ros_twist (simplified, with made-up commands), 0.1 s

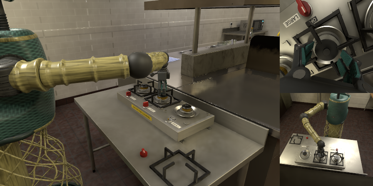R 874 43 970, 1 -1 -100, 52 86 0, 81. Base. Camera 326 -1075 1475, 30 87 -38, 94 -33 -3

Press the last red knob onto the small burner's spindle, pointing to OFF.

twist: {linear: {x: -0.089, y: -0.123, z: 0.091}, angular: {x: -0.01, y: 0.01, z: -0.18}}
gripper: {position: 0.080}
cmd_vel: {linear: {x: 0.000, y: 0.000}, angular: {z: 0.00}}
